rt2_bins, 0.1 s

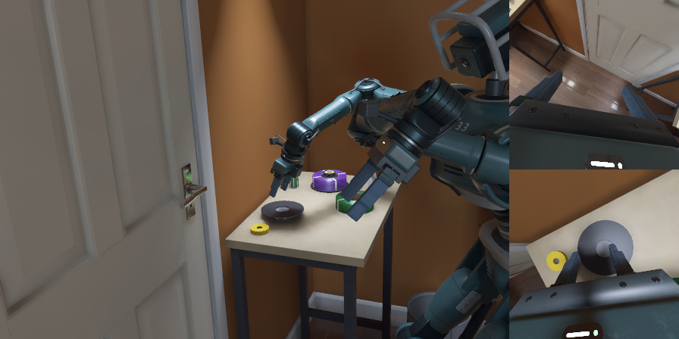R 541 -346 97, 33 -23 -91, -56 -83 0, 54. L 417 440 371, 66 8 -75, -4 -99 -14, 110. Base. Camera 530 1272 719, 5 -95 -32, -100 -3 -6

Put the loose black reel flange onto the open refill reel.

0 130 131 121 128 128 136 130 128 128 128 128 128 128 0 128 128 128
